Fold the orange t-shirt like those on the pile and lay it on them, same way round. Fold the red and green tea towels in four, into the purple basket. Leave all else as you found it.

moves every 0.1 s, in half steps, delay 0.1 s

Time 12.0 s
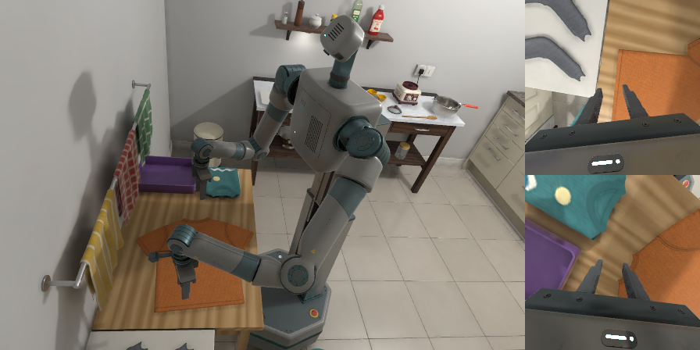C541 R467789537500600500547500412045e528751589 L469773406500600500462500592045e552711389

R530500467500478500500 L522500514500532500500
R537500464500474500500 L525502517500536500500
R540500460500472500500 L527502517500540500500
R541500461500470500500 L532504516500540500500
R541500461500470500500 L531504518500542500500
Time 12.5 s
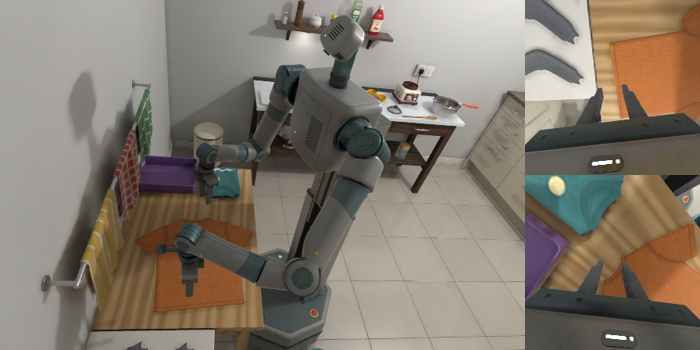C541 R474790530500600500562500421045e529751588 L474773409500600500486500599045e556711387

R543502463498470500500 L531506518500542500500
R543502463498468500500 L531506518500542500500
R543504465500468500500 L534508516500542500500
R543504465500468500500 L534510516500542500500
R542504467500470500500 L536512514500542500500
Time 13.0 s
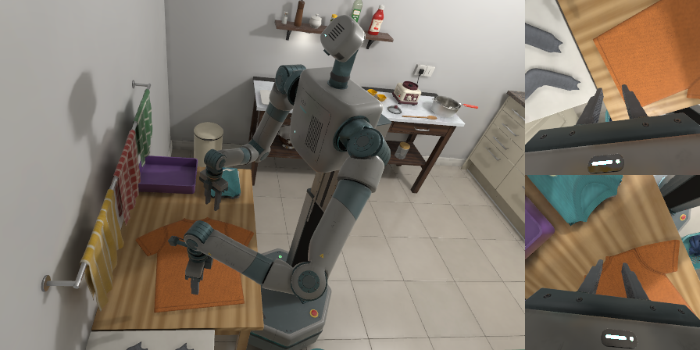C541 R482790521500600500578500438045e529751587 L480775412499600500517501599045e560711384

R544504469498470500500 L534512514500542500500
R544504471500470500500 L534514516500542498500
R543504473500470500500 L534514514500542498500
R541506473500470498500 L534516514500542500500
R541506475500468498500 L536518514500544500500
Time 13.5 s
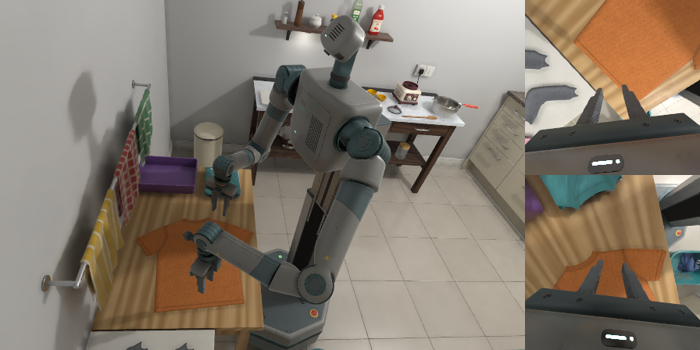C541 R491791515499600500590501457045e529751586 L487778415500600500547500588045e565711382

R543508475500468500500 L536518514500542500500
R545508477498470500500 L536520513500542500500
R544508479498470500500 L536522514500542500500
R542508481498470500500 L538524513500542500500
R542510481500470500500 L538524513500542500500
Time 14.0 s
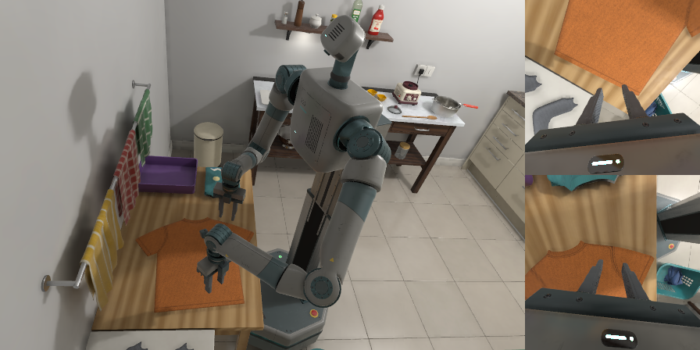C541 R500793509500600500598500479045e529752585 L495783418500600500572501569045e570711379

R542510483500470500500 L536524513500542500500
R544512483500470500500 L537526511500542500500
R543512485500468500500 L537528511500542498500
R543512487500468498500 L539530511500542498500
R543514489500470498500 L538532513500542500500
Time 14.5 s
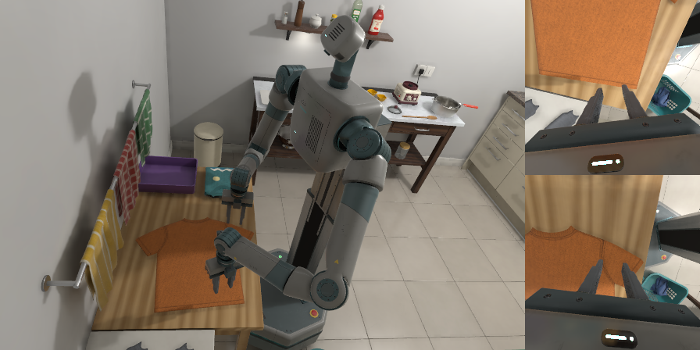C541 R510796505499600500600501504045e529752585 L503790420500600500591500541045e575710377

R543516489500474498500 L539534511500542500500
R542522491498480500500 L539536509500538500500
R540534493 L537546509500528500500
R538546494 L535556508
R533550498 L531564508
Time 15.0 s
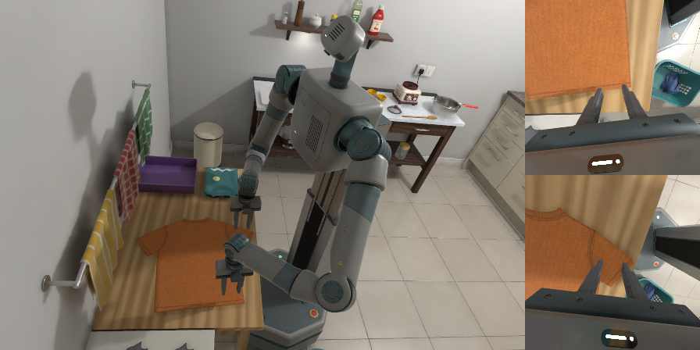C541 R518801503500600500599500517045e530752585 L510798421500600500598500518045e579711376

R529546499500500500500 L527564507
R522538500 L519554505
R516528499 L515542505
R510516500 L509524504
hold
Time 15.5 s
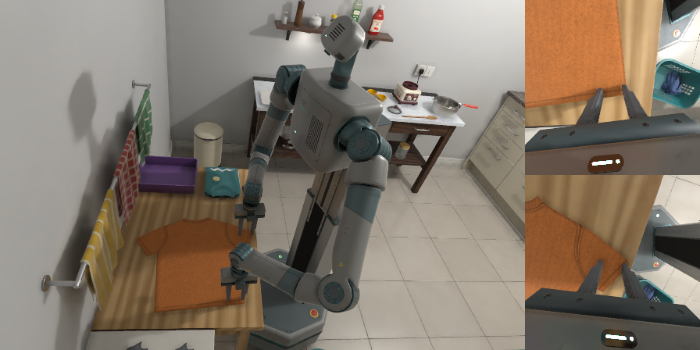C541 R523810502500600500599500517045e534752586 L515810422500600500599500517045e583716379

hold
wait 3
R501498504 L502496502
hold
hold
hold
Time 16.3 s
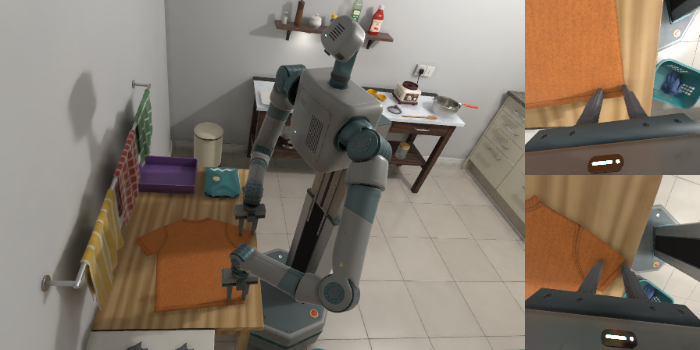C541 R523811503500600500599500517045e535752586 L515810422500600500599500517045e583716379

hold
R502500502 L500500502
R502502502 L500502502
R502504502 L500504502
R500506502 L502504502
R500506502 L502506502
R500506502 L502506502
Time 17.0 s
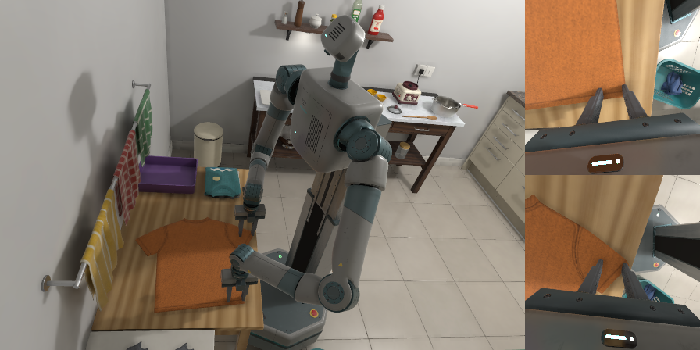C541 R523811503500600500599500517045e535752586 L515811423500600500599500517045e583716380

R502506502 L502506502
R502506502 L502504502
R502506502 L502504502
hold
hold
R500504502
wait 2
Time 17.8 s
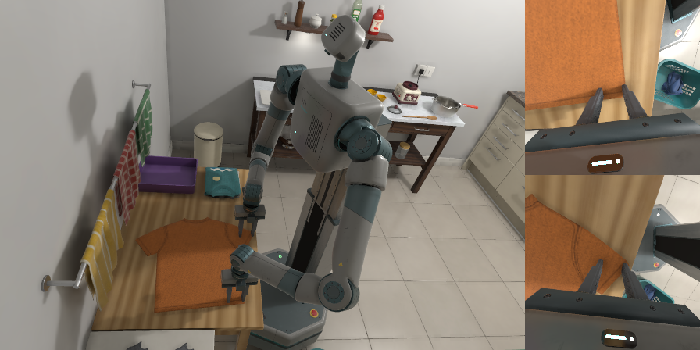C541 R523812503500600500599500517045e535752586 L515812423500600500599500517045e583717380

L502502502
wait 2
R502502502500500500497 L502502502500500500497
hold
R502504502500500500497
hold
R502504502500500500497
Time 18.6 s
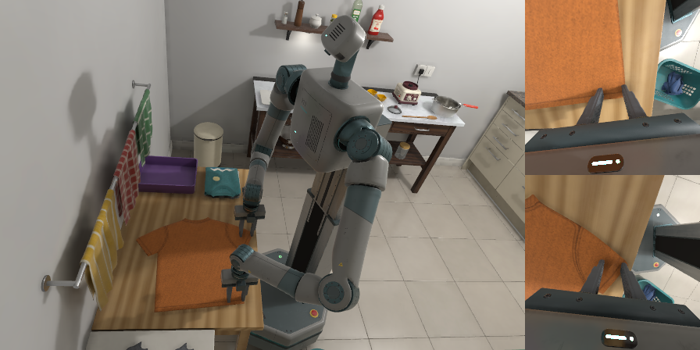C541 R523812503500600500599500517040e535752586 L515812423499600500599501517042e583717380

L502504502500500498497
R502504502500500500497
L504502501500500500497
R502504502500500500497
L504504501500500500497
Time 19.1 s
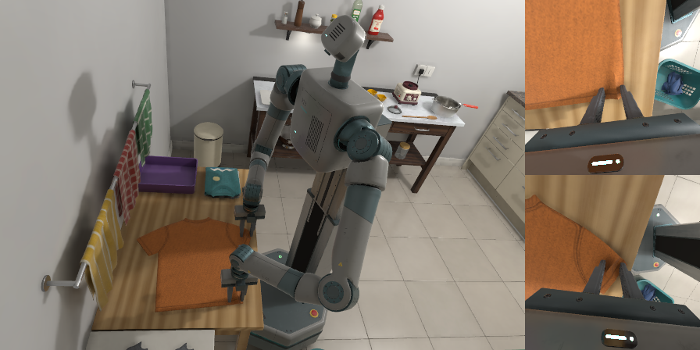C541 R523812503500600500599500517032e535752586 L515812423499600500599501517037e583717380

R502502502500500500497
L502504502500500498497
R502504502500500500497
L504502501500500498497
R502504502500500500497
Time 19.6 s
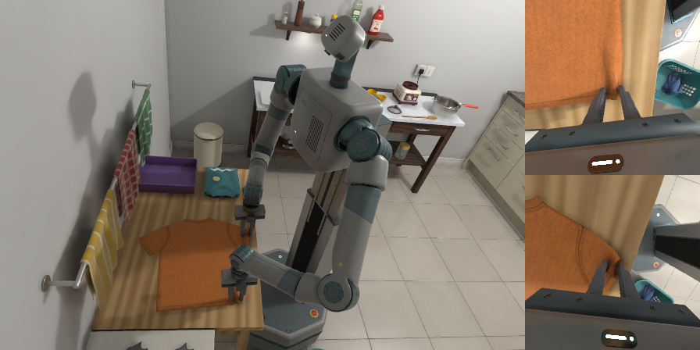C541 R523812503500600500599500517026e535752586 L515812423500600500599500517028e583717380

L504504501500500500497
R502504502500500500497
L504504501500500500497
R502504502500500500497
L504502501500500498497
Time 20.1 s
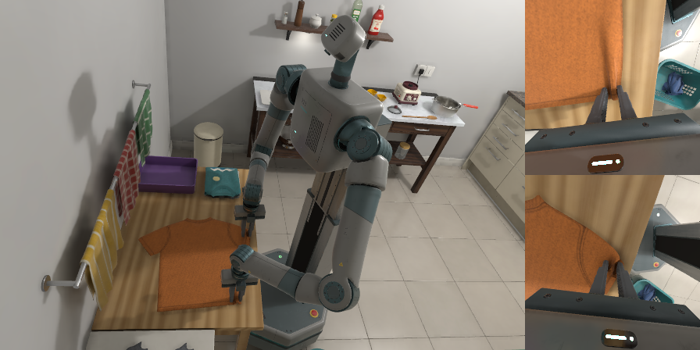C541 R523812503500600500599500517018e535752587 L515812423499600500599501517023e583717380

R500504502500500500497
L504504503500500498497
R502504502502500500497
L504504503500500500497
R502504502500500500497
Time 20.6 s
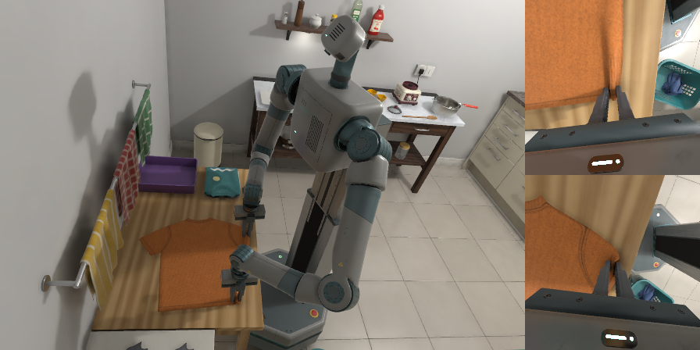C541 R523812503500600500599500517013e534752586 L515812423500600500599500517015e583717380

L504504501500500500497
R502504502500500500497
L504502501500500498497
R502502502500500500497
L502504500500500498497
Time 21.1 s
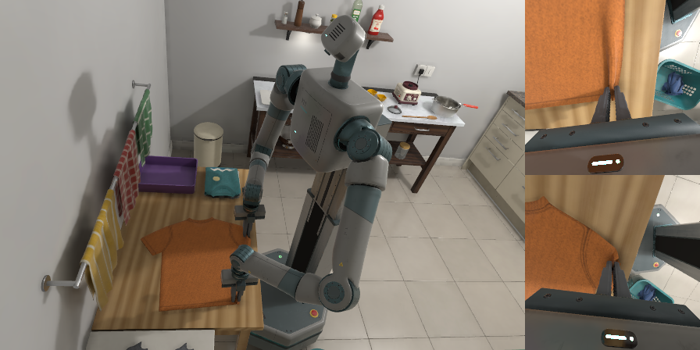C541 R523812503500600500599500517004e535752586 L515812423499600500599501517011e584717380

R502504502
L504504503498500500497
hold
R502504502500500500507
hold
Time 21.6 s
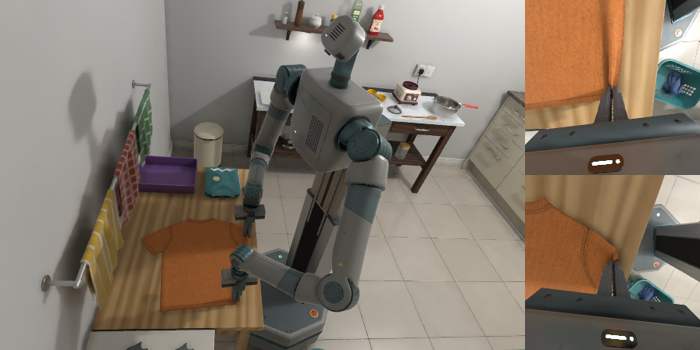C541 R523812503500600500599500517004e535752586 L515812423500600500599501517004e583717380

R502504502500500500507
L504504501500500498507
R502502502
hold
R502504502 L504504501500500500500
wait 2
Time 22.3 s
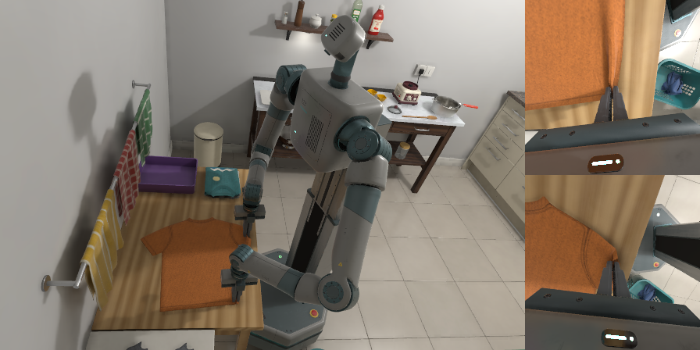C541 R523812503500600500599500517004e535752586 L515812423500600500599500517004e583717380

hold
hold
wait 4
R500498502500500500492 L502502500500500498492
R498492502 L500498500501500496500
R494484501500500498500 L498494500
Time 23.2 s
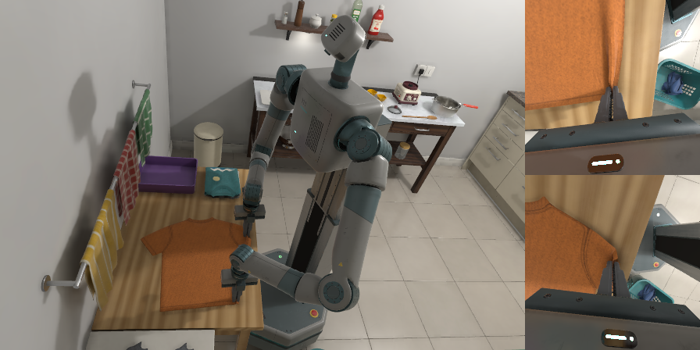C541 R523812503500600500599500517004e535752586 L515812423500600500599500517003e583717380

R492478501 L496488499501500494500
R488470500503500496500 L494484499501500494500
R486466500503500496500 L492480501501500492500
R480460497501500494500 L490478500502498490500
R476458496501500494500 L488476498502498488500
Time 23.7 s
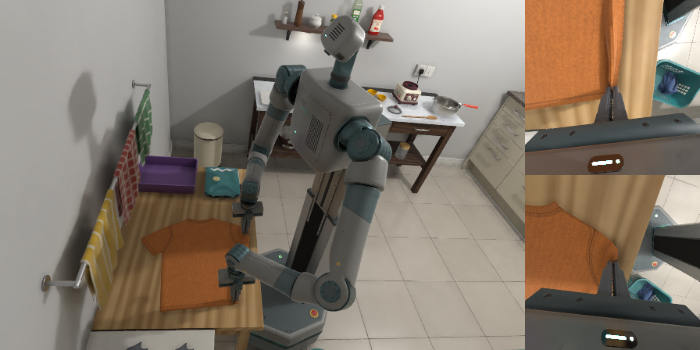C541 R520806502502600501599498517004e532752585 L514810422505600501598495517003e581716380

R472458497501500492500 L488478498502500488500
R470462497501498492500 L488482500502500488500
R470464497501498492500 L488484500500500488500
R468464496501500492500 L488484500500500488500
R464464496501500492500e451490479 L490486500500500488500
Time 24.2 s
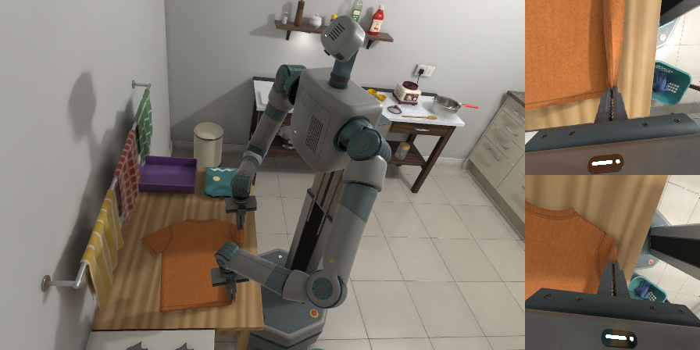C541 R514797501508600502598491517004e525751580 L511805422514599503597486517003e573714381

R460464495501500492500e434482484 L488486498502500488500
R458466495502500490500e419476488 L490486500502500488500
R456468494502500490500e417472489 L488488500502500488500
R457472492502500490500e416468491 L490488500502500488500
R454476494502500490500e418466494 L490490500502500488500
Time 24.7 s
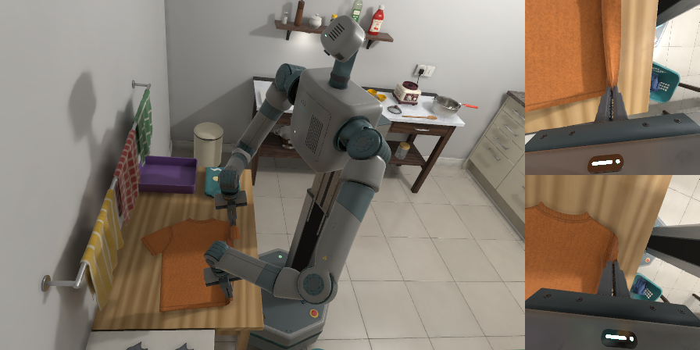C541 R505791499514599503597485517004e513748578 L508803421522597504596478517003e568714383

R454482494502500490500e421462496 L492492501502500488500
R456486494502500490500e423462497 L492494501502500488500
R456492494502500490500e427460497 L490494498502500488500
R454498494502500490500e431460498 L490496500502500488500
R452504494500500490500e434458496 L490498500500500488500
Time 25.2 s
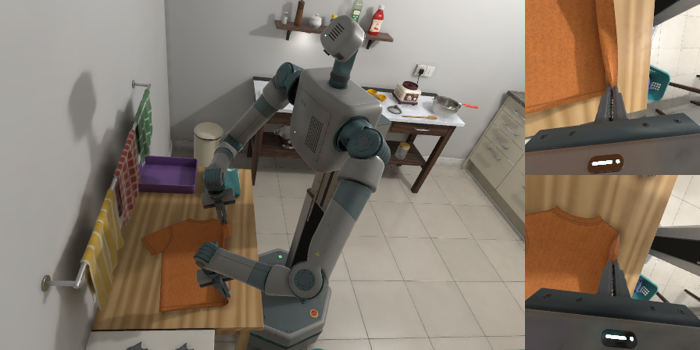C541 R496788498521598505596478517004e497740577 L506802421530595506594469517003e561713385

R452510494500500490500e438458495 L492500499500500488500
R453514492500500490500e440458493 L492502501500500488500
R453516492502500490500e445458488 L490504498502500488500
R454518494502502490500e458468484 L492506501502500488500
R456520494502502490500 L494506499502500488500
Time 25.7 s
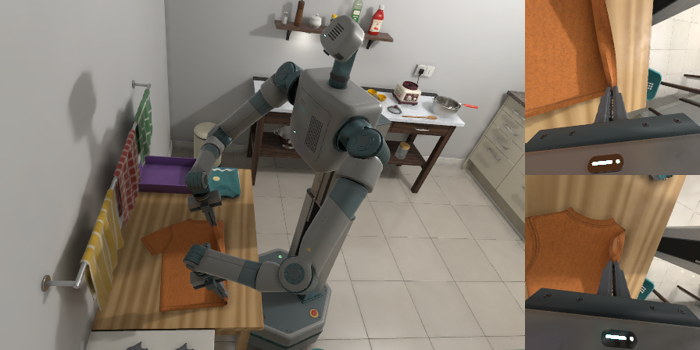C541 R485791496529596506594471517004e484732576 L504803420539592507590460516003e555713389

R460522495502500490500 L496506499502500488500
R463522493501500492500 L498506500502500488500
R467526494501500494500 L500506502502500488500
R468530496501500494500 L500508502502500488500
R470534497501500494500 L502510500500500488500
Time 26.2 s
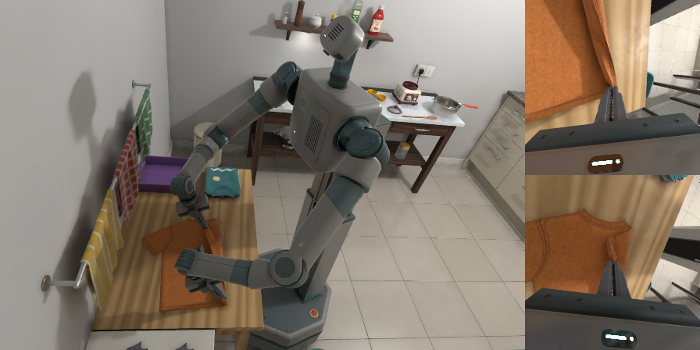C541 R477796495535593507592464516003e479728571 L503805420547588509586452515003e549714394

R472536495501500494500 L502512500500500488500
R476538496501500494500 L504512501502500490500
R480538498501500494500 L504512503502500490500
R484532497 L506510501501500492500
R486528500500500498500 L504508503501502494500
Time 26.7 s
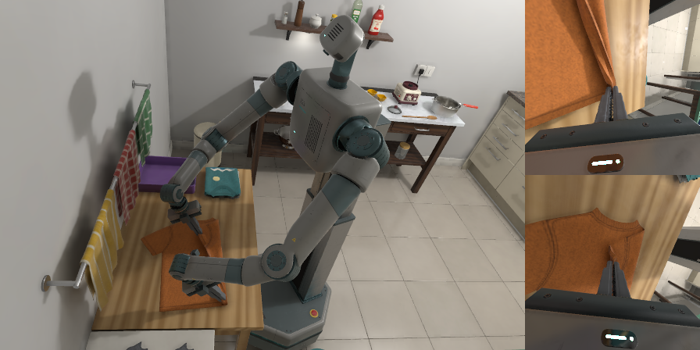C541 R471805493540591508590459516003e479728565 L503807420554584510582445515003e543715400

R490522500500500498500 L504506501501502496500
R494516501 L504504501501500496500
R498508500
hold
hold
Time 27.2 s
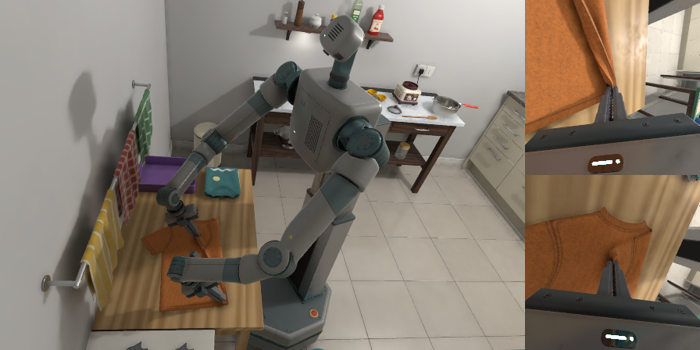C541 R469809493541591508589458515003e479728562 L503809420557582510580442514003e541715403

hold
hold
hold
L504500501
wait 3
R502500500500500500531 L502498500500500500526
hold
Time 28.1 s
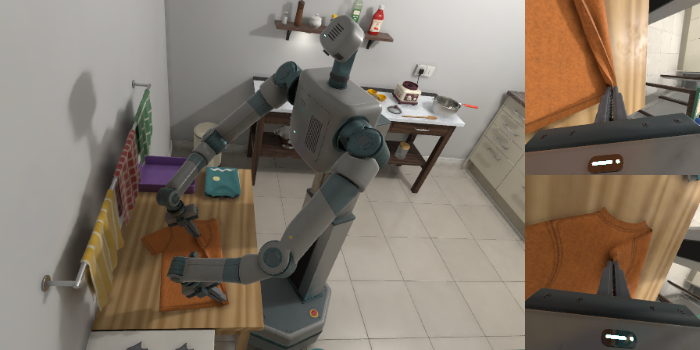C541 R469809493541591508589458515003e479728562 L503809420557582511580442514003e541715403

hold
hold
R500498500
hold
L502502500
R496494499 L494496499
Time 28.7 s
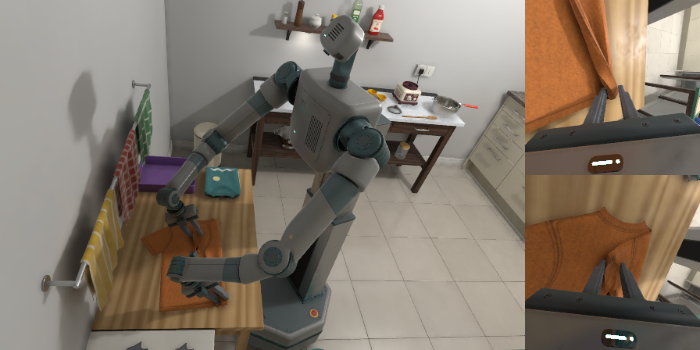C541 R469809493541591508589458515034e479728562 L503808420557582511580442514028e541715403

R490488498 L484490497
R480478497 L470480497
R472472495 L460472495499500504500
R466468496497500506500 L454468494498502512500
R464470496496500511500 L454470494495502519500
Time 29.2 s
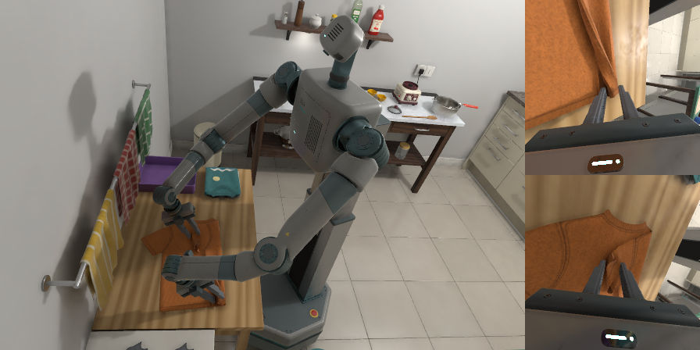C541 R465806492541591508589458515034e477726561 L498806419556582511581443514029e537713405

R464472496495500515500 L457476492494500525500
R467472492497500518500 L457478492495500528500
R465474492497500520500 L457480490495500528500
R463476493497500520500 L453482492495500528500
R462476495494500521500 L453484492495500528500
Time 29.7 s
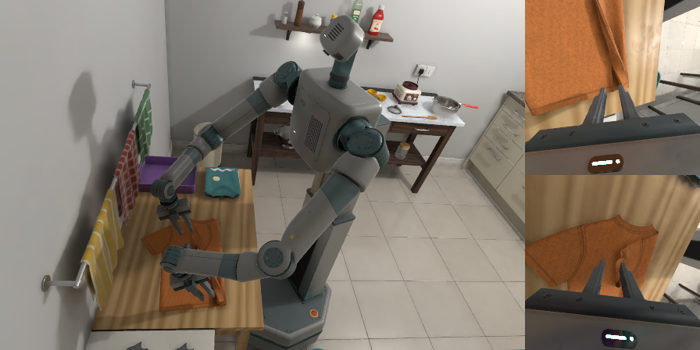C541 R457800491530595505594469517034e474723563 L488801417540591507590459516029e540710399

R462476495495500519500 L450484493495500528500
R462476495497500520500 L448486493495500528500e503486484
R463478493497500520500 L445486492495500528500
R463478493496500522500 L443486492497500528500
R463480493496500522500 L445488492497500528500
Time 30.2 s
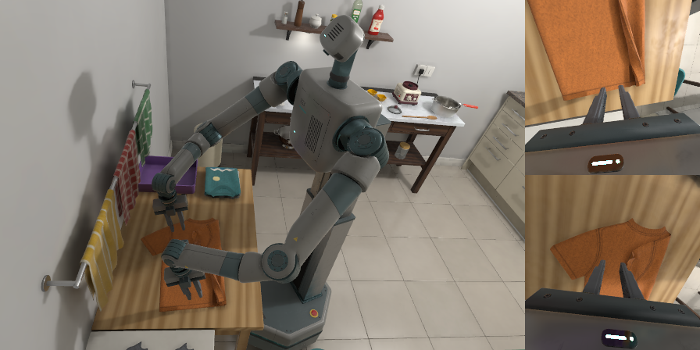C541 R448795489514599502597486517034e472721566 L475798415519598503597481517029e542707394

R462478495497500520500 L445488490495500528500
R465480494497500518500 L446490493495500526500
R472484495497500516500 L454492494496500522500
R478488496498500512500 L466494496497500516500
L482496497498500510500
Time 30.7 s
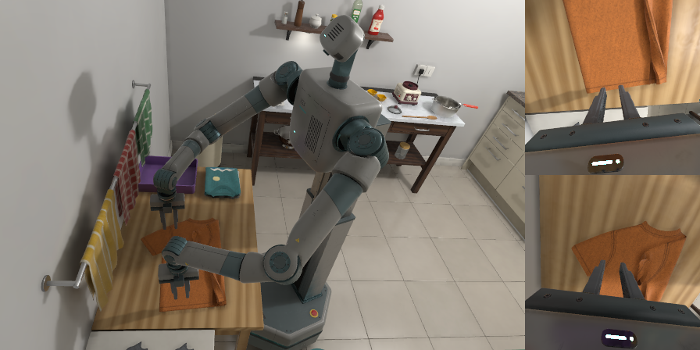C541 R441792488502600500598498518034e471720568 L465796414503600500598497517029e543707393

L492496499
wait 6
R504498501
hold
hold
hold
R494508499 L496504501
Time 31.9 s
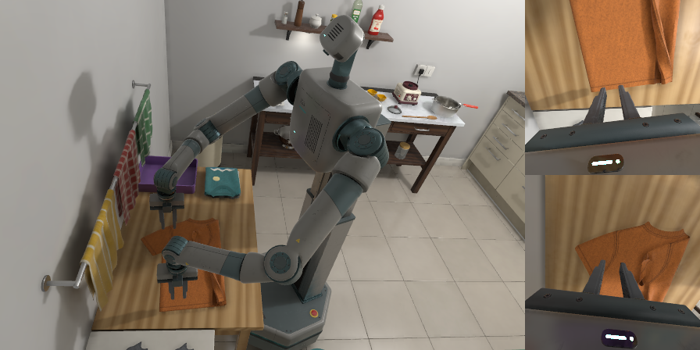C541 R440791488500600500598500518034e470719568 L463796413500600500599500517029e543707393

R486520500 L488508498
R474536497 L478516496
R466544496 L473522493
R461548493 L470526495
R457546492500502502500 L470528495
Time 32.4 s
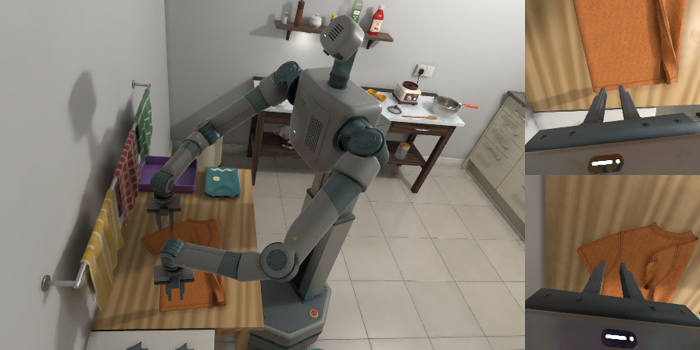C541 R436797487501600500598499518034e471720565 L460799413500600500599500517029e540707396

R453542492 L472528495
R451538491 L472528495
R446534493 L476530496
R447530491 L478532496
R452524494 L482530497
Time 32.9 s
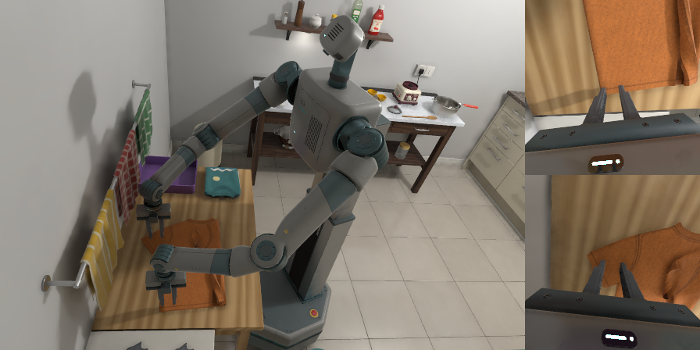C541 R425806485501600500599499517034e470718555 L453805411500600500599499517029e533708404

R461516493 L486524498
R476508498
R490502500
hold
L504498503
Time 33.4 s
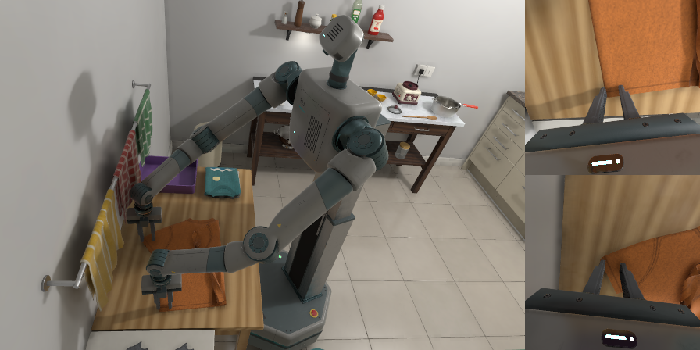C541 R418810484500600500599500517034e470715547 L450810410500600500599500517029e529709410

hold
hold
hold
hold
hold
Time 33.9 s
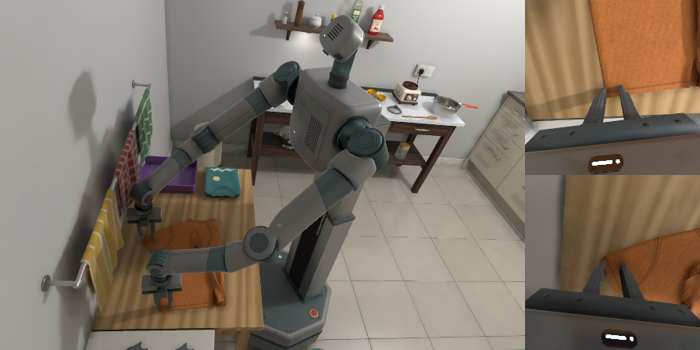C541 R417810484500600500599500517034e470716547 L450811411500600500599500517029e529709411

hold
hold
hold
R502500500 L502498500
R502502500 L502502500
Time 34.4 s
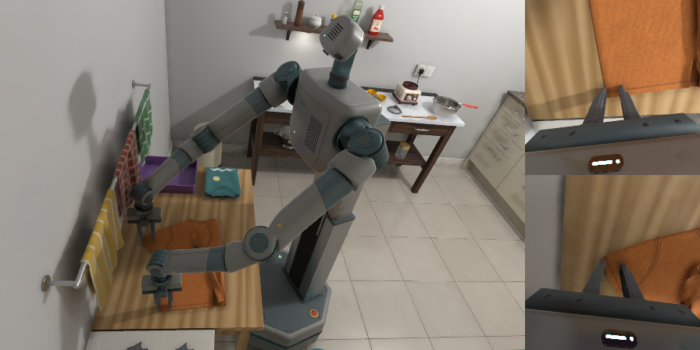C541 R418810484500600500599500517034e470716547 L450811411500600500599500517029e529709411

R502504500 L502504502
R502506500 L504504503
R502506502 L504504503
R504506503 L504504501
R504506503 L504506501
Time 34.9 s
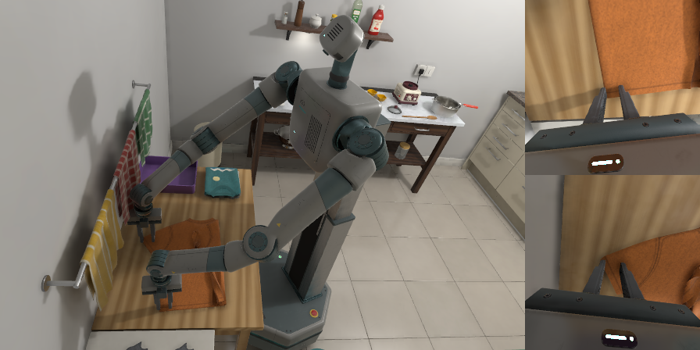C541 R417812484500600500599500517034e470716546 L450812411500600500599500517029e528709412

L504506501
hold
L504504501
hold
hold
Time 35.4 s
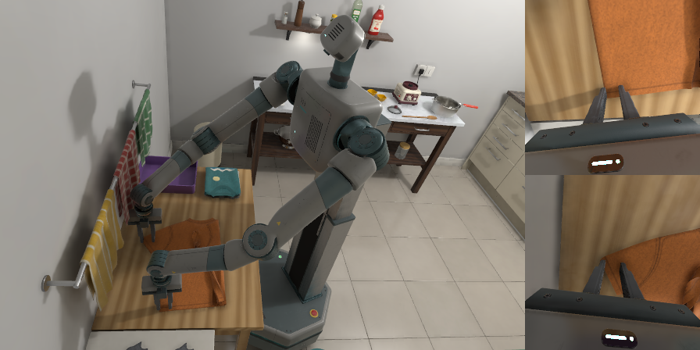C541 R417812484500600499599500517034e470716545 L450812411500600500599500517029e528709413

hold
R504504503500500500497 L504504501500500500497
hold
hold
R504504503500500500497 L502502500500500502497
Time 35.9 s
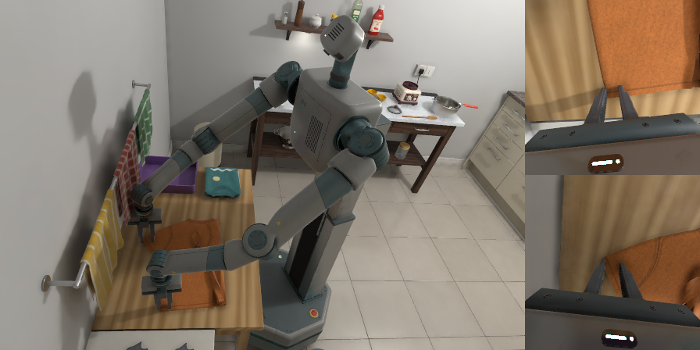C541 R417812484500600499599500517032e470716545 L450812411501600500599499517026e527709413

hold
R504504503502500500497 L504504501500500502497
hold
R502504502500500500497 L504504501500500500497
hold
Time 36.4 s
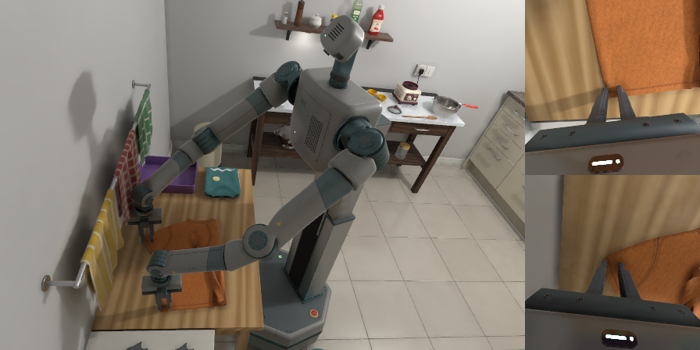C541 R417812484499600500599501517026e470716545 L450812411500600500599500517021e528709413

R504504503500500500497 L502502500500500500497
hold
R504504503500500500497 L502504500500500502497
hold
R504504503500500500497 L504502501500500500497
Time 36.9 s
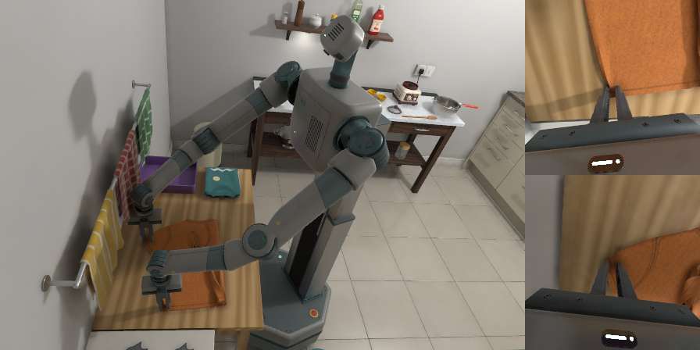C541 R417812484499600500599501517018e470716545 L450812411500600500599500517014e528709413

hold
R504506503500500498497 L504504501500500500497
hold
R504504503500500500497 L504504501500498502497
hold
